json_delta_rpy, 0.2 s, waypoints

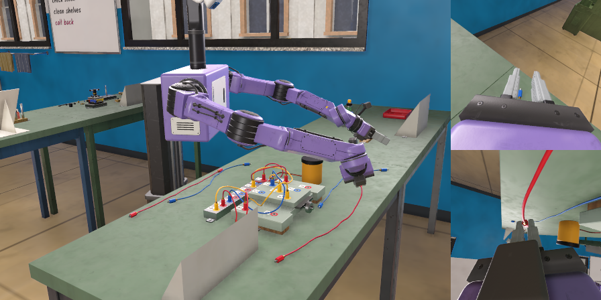R 649 -149 79, 16 74 -66, -95 -8 -32, 12. L 757 195 135, 85 18 -50, 21 -98 0, 27. Base. Camera 551 -1553 605, -24 93 -29, 97 24 -3

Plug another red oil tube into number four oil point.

{"right": {"position": {"x": -13.8, "y": -0.6, "z": 5.7}, "rotation": {"roll": -1.4, "pitch": -8.1, "yaw": 8.1}, "grip": 0.00}, "left": {"position": {"x": -0.1, "y": -0.2, "z": 0.1}}, "base": {"forward": -0.1, "left": 0.0, "turn_left": 0.0}}
